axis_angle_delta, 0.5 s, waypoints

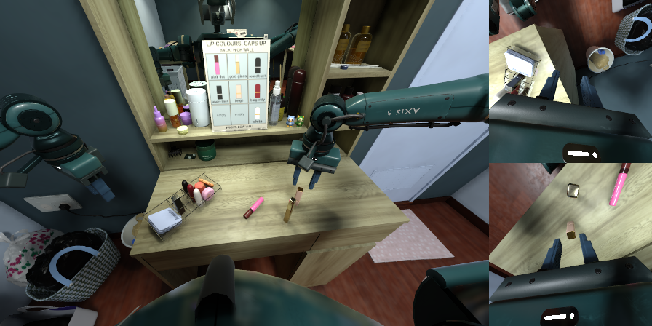R 406 -216 861, 0 0 -100, 45 89 0, 35. L 417 321 882, 0 0 -100, 52 85 0, 42. Base. Head -7 41. Camera 113 -10 1212, 75 -9 -66, -12 -99 0

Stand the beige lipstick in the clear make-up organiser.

right position: 0.0 0.2 -3.6; rotation: -0.25 0.39 -0.88 1.3; gripper: 3.4
left position: 0.0 0.0 0.0
